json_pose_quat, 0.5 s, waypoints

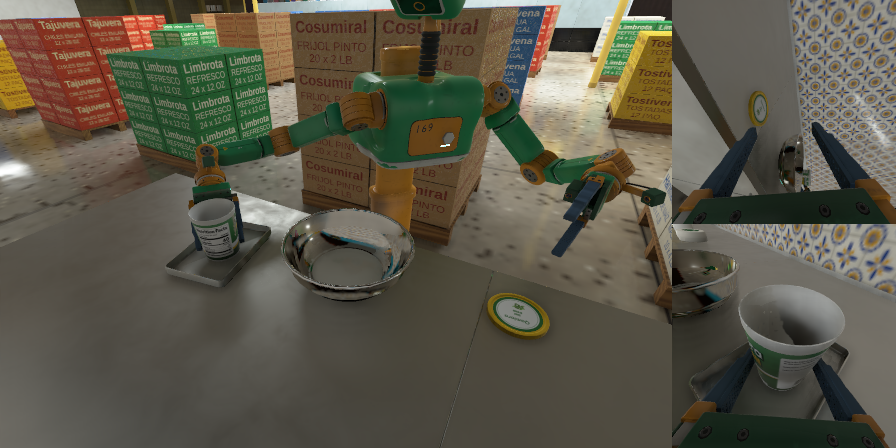R 216 -533 934, 86 7 -51, 9 -100 1, 76. L 474 78 1010, 46 -85 -27, 13 -24 96, 80. Camera 844 -422 1347, -82 19 -54, 24 97 -2
{"right": {"position": [0.216, -0.533, 0.934], "rotation": [0.017, -0.867, -0.041, -0.497], "gripper": 0.076}, "left": {"position": [0.474, 0.078, 1.010], "rotation": [0.586, 0.773, 0.196, 0.147], "gripper": 0.080}}

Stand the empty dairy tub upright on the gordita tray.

{"right": {"position": [0.197, -0.535, 0.943], "rotation": [0.017, -0.867, -0.041, -0.496], "gripper": 0.080}, "left": {"position": [0.475, 0.078, 1.009]}}
